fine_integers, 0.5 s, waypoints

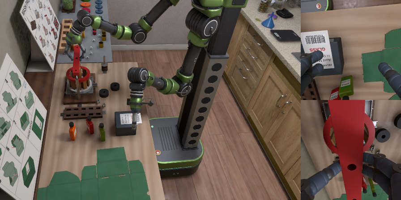R 698 0 243, -3 27 -96, -100 -3 2, 28, tips 0 -21 144, 12 24 146, -12 23 146. L 406 435 176, 0 0 -100, 18 98 0, 90, tips 0 54 146, 12 -53 147, -12 -52 146. Base. Camera 555 1306 1170, -17 -70 -69, -98 16 9
69764,15,24272,-21201,20532,3051,2767,0,-2149,14392,1152,2367,14576,-1151,2289,14598,40638,43473,17645,2793,31273,-5,8964,0,5419,14556,1151,-5261,14688,-1152,-5250,14647,0,0,0

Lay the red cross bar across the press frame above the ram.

69750,-121,22420,-21134,20631,2965,1307,0,-21,13497,1151,783,14088,-1152,119,13800,40685,43517,17609,2794,31270,0,9033,0,5446,14553,1151,-5239,14668,-1151,-5346,14622,1,47,-1
